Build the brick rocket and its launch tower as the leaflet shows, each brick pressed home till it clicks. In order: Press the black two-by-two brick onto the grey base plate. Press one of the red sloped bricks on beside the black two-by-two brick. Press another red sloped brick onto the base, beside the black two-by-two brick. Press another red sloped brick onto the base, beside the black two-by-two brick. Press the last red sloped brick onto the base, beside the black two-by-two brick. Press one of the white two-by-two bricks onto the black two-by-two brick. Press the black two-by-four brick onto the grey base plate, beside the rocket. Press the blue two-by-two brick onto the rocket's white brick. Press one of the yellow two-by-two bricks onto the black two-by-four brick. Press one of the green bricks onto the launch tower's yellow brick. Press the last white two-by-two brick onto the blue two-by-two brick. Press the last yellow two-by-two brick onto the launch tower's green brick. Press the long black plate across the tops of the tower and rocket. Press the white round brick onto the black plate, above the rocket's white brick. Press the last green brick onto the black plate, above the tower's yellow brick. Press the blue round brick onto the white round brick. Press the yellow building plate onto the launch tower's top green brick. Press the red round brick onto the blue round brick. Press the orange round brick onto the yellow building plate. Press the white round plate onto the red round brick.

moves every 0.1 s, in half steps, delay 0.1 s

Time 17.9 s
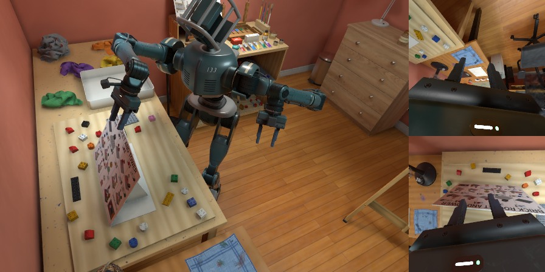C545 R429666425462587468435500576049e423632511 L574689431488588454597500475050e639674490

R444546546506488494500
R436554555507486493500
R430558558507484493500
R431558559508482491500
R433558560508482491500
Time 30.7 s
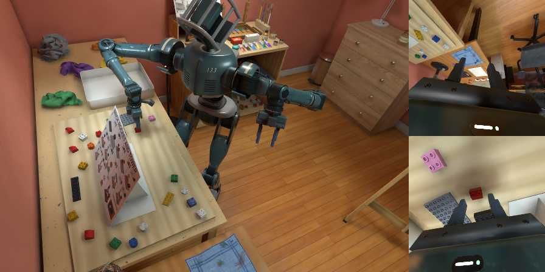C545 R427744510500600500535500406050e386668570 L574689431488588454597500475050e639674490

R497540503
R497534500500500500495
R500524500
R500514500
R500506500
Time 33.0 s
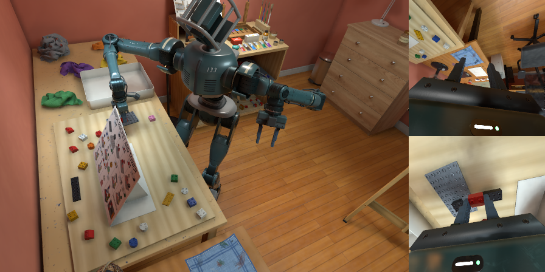C545 R406738513501600500545500411031e388667583 L574689431488588454597500475050e639674490

R414518525500488500500
R427530524500490500500
R449534518
R470534510500498503500
R487530504500498503500
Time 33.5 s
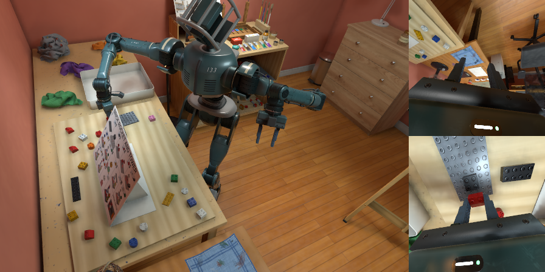C545 R388745519502600500552499415031e390669591 L574689431488588454597500475050e639674490

R496522501
R500512500
hold
hold
hold
R506502503
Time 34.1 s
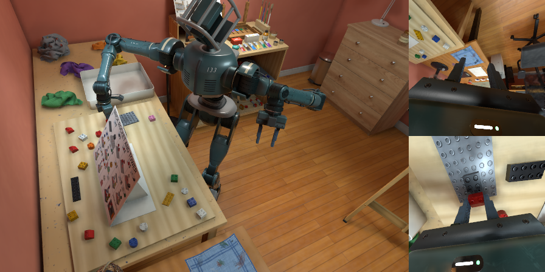C545 R386749519501600500553500415031e390670590 L574689431488588454597500475050e639674490

R511502506
R511502506
R507502504503500500500
R503506503
R500508500
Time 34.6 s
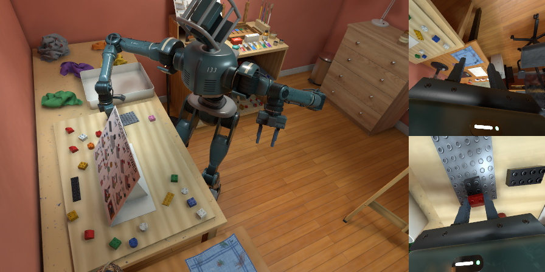C545 R389749520501600501553501415031e390670591 L574689431488588454597500475050e639674490

R500508500
R500508500
R500512500
R500514500
R500516503
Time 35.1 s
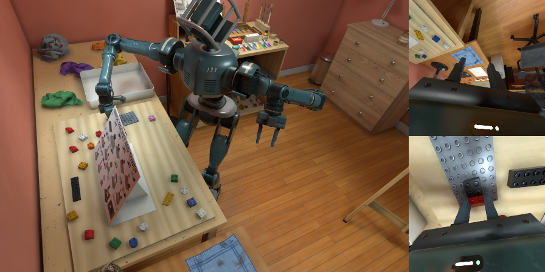C545 R389752520501600501553501415031e390670590 L574689431488588454597500475050e639674490

R501518504501500499500
hold
hold
R500508503501500499500
R500504500
R500502500
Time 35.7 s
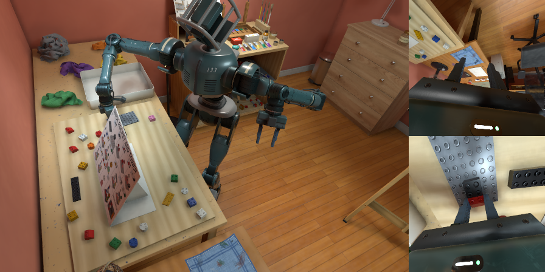C545 R389752520501600501553500415031e390670590 L574689431488588454597500476050e639674490

R500502500500500500500
hold
hold
hold
R500502500500500500512
R500500500
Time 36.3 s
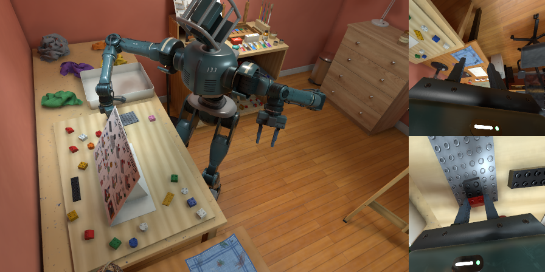C545 R389752520501600501553500415031e390670590 L574689431488588454597500475050e639674490

hold
hold
R500484500
R500460500500502500500
R490450496500518500507
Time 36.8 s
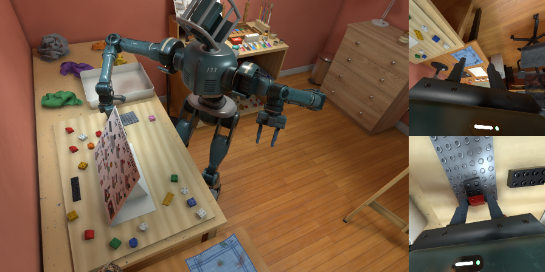C545 R389750520501600501552500415043e390670591 L574689431488588454597500475050e639674490

R476456490500544500500
R463472486500562500500
R457484484499568499500
R455492484500568500500e494490480 Le501500499
R457496486500568500500
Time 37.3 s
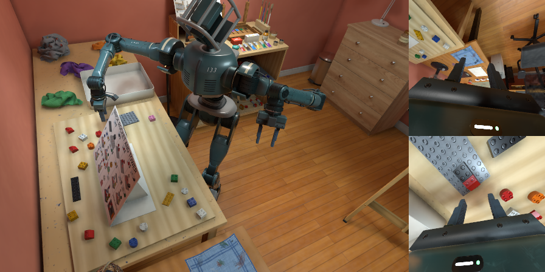C545 R380741517501600500507500400050e390669590 L574689431488588454597500475050e639674490

R459496485500570500500
R460500486500570500500
R462502485500568500500
R462500485500568500500
R462500485499568501500
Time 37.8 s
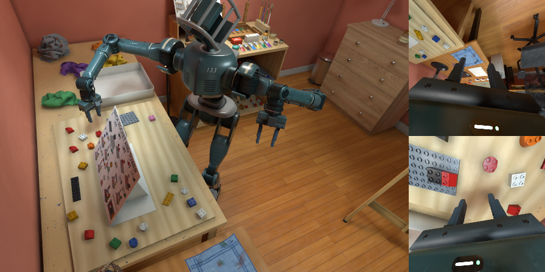C545 R369741513501600500445501417050e388668584 L574689431488588454597500475050e639674490

R462500488499568501500
R463500486500568500500
R463500486500570500500e497494475
R463502486500568500500e497492475
R462500488500568500500
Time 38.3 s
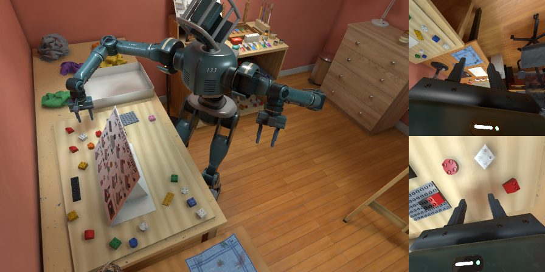C545 R359741510501600500405501468050e387667578 L574689431488588454597500475050e639674490

R460500486500568500500
R460500486500568500500
R459500485500568500500
R457500484500568500500
R456504485501564501500
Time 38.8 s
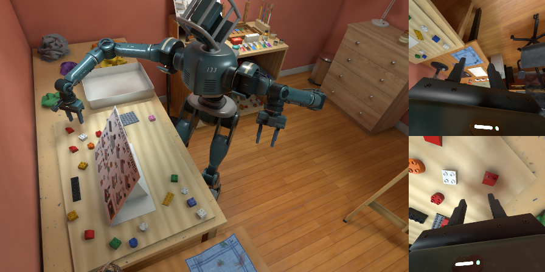C545 R348741506501600500405501532050e386667569 L574689431488588454597500475050e639673490

R459504485501558501500
R463508486500546500500
R469516489499530501500
R479516493499516501500
hold
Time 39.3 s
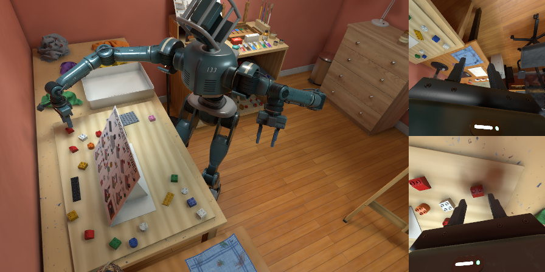C545 R338744502500600500427500568050e386670557 L574689431488588454597500475050e639673490

hold
R500500500
hold
R500510500
R501528501
R501538501501498499496
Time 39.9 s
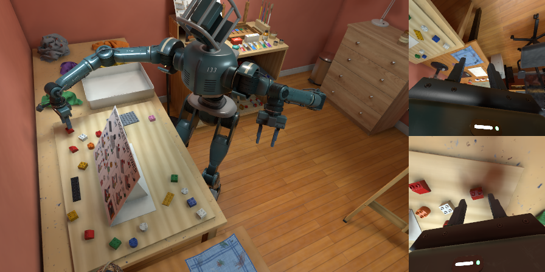C545 R337745502500600500428500569050e387671556 L574689431488588454597500475050e639673490

R500540500
R499530499500500500495
R500518500
R500508500
R500504500
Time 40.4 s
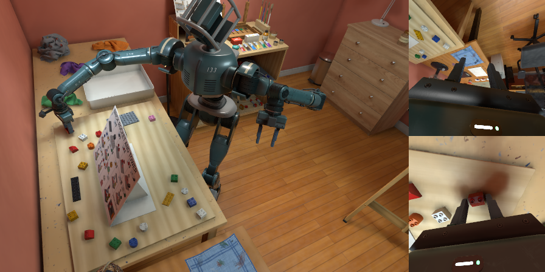C545 R337753502501600500427500569041e387675553 L574689431488588454597500475050e639673490

hold
R500500500500500500460
hold
hold
hold
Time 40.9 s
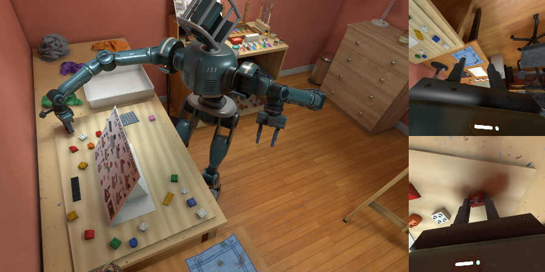C545 R337754502501600500427500569031e387675553 L574689431488588454597500475050e639673490

hold
hold
R504476501
R511452506500502500500e493464527
R536440515500506500500
R561440523501508499500
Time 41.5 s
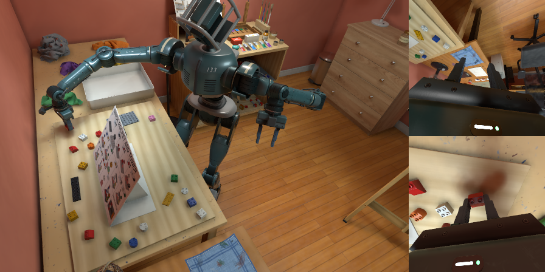C545 R339747503500600500428500569031e387671556 L574689431488588454597500476050e639673490

R577446530501508499500
R581454534501510499500
R588462536501510499500
R590470537500510497500
R591482538500512497500
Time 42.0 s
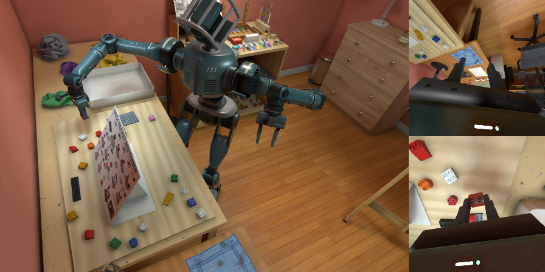C545 R361734511500600500434500575031e387665578 L574689431488588454597500476050e639673490

R594490538501512499500
R594496538501510499500
R592504540501510499500
R591518541501510499500
R588532538501510499500
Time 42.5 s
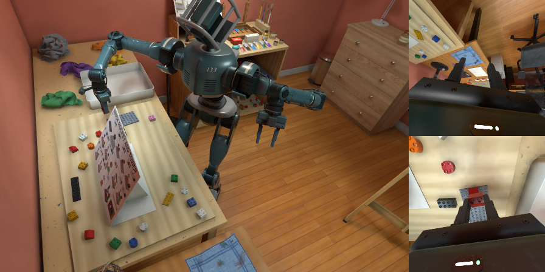C545 R386733522500600500442500582031e392668595 L574689431488588454597500476050e639673490

R575544532501508499500
R560552527500506500500
R540548519500504500500
R523540511
R510530504
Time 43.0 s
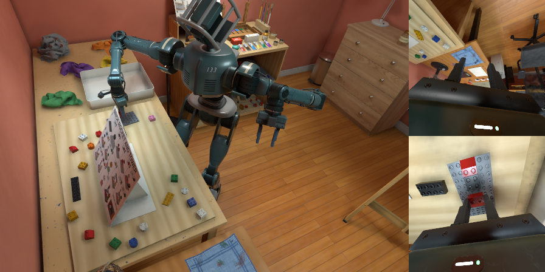C545 R402744529500600501447499585031e395670601 L574689431488588454597500475050e639673490

R504524501
R500512500
R499504499
hold
R500500500
hold
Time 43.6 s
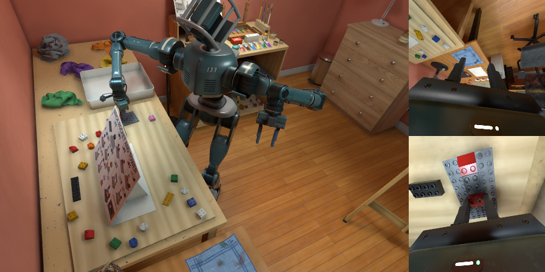C545 R403749530500600501447500585031e394671600 L574689431488588454597500475050e639673491

R494502497
R490504493
R491504492
R494502494497500500500
R497504497
R500506500
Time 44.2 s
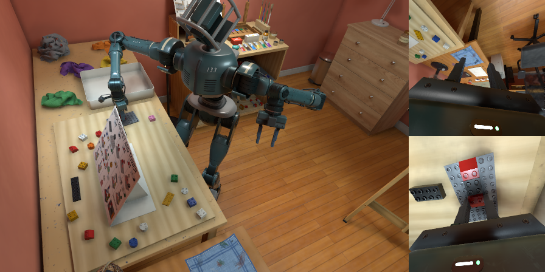C545 R402749528500600500447500585031e393670599 L574689431488588454597500476050e639673491

R500508500
R500510500
R500512500
R500514500
R500516503
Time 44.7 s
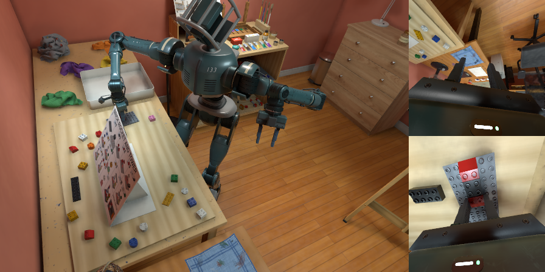C545 R401751528500600500447500585031e393670598 L574689431488588454597500475050e639673491

R500516506503500500500
hold
hold
R500510503
R501504501500500500500
hold
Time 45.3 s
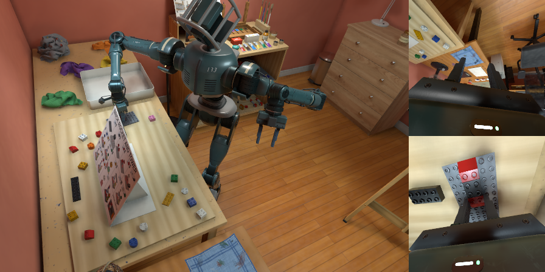C545 R401752528500600500447500585031e393671598 L574689431488588454597500475050e639673491

hold
hold
R500502500501498499512
R500496500
R500476500500500500500
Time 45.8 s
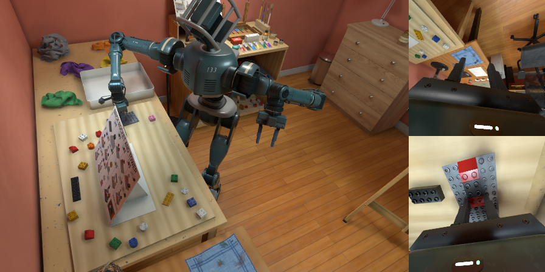C545 R401752528500600500447500584035e393671598 L574689431488588454597500475050e639673490

R497456497499502501510
R480450475497498503500
R460456450497494506500
R445472433497492506500
R438488423496492507500e475482434 Le501500499
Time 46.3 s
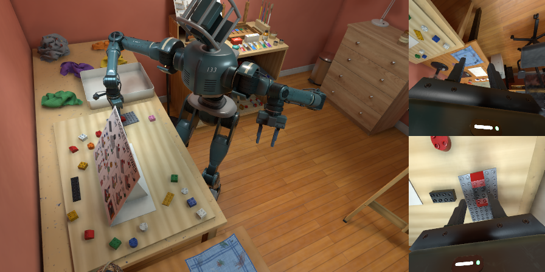C545 R396741521497600498445500583049e392670596 L574689431488588454597500475050e639673491

R435496420494490509500e478478428
R435496420494490509500
R438500423493490507500
R437502422493488507500
R437500422493488507500
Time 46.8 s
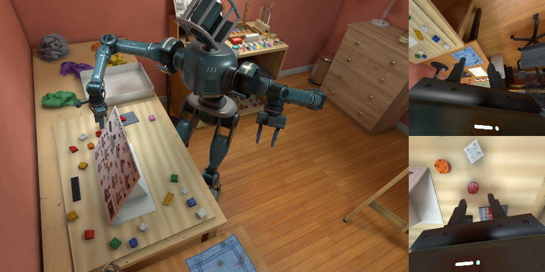C545 R378740499491599493437500578049e387665577 L574689431488588454597500475050e639673491

R438500423493490507500
R437500422492490509500e500496428
R438502423494490509500
R441502426493492507500
R448508436494494506500
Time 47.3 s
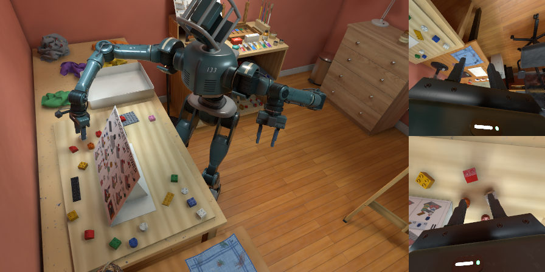C545 R361740478486598486430500571049e387665557 L574689431488588454597500476050e639673491

R461514454
R476518471499498501500
R488514486
hold
hold
